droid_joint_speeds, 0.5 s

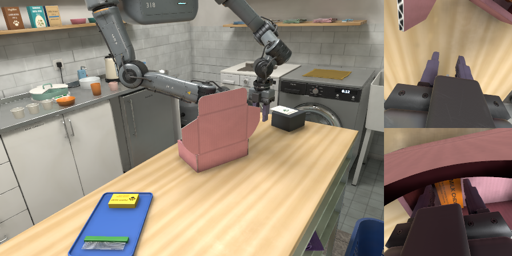R joints 10 -6 -52 67 -20 -78 73, 310 101 33, 0 0 -100, -2 -100 0, 57. L joints 17 45 -42 103 -84 -45 47, 338 266 125, 0 0 -100, -97 -24 0, 35. Torso joints 688. Base. Camera 1127 -501 559, -80 44 -40, 50 86 -6

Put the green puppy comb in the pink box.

[-0.25, 0.08, 0.27, 0.68, -0.17, -0.50, -0.15, 0.43, 0.00, 0.00, 0.00, 0.00, 0.00, 0.00, 0.00, 0.63, 0.000, 0.000, 0.000, 0.000]
